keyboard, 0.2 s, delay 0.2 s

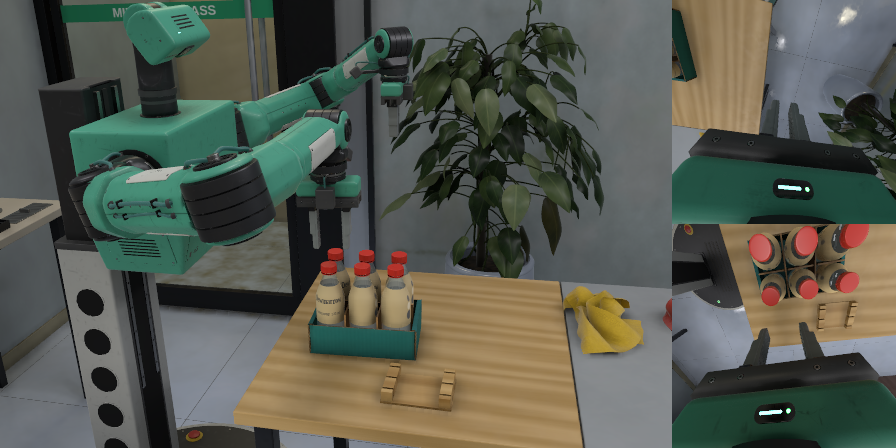R -26 468 1155, 1 100 -1, 99 -1 -17, 44. L 127 373 1622, 0 100 0, 22 0 98, 15. Base. Camera 1493, -1 35 94, 100 4 0

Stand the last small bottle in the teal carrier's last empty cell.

-
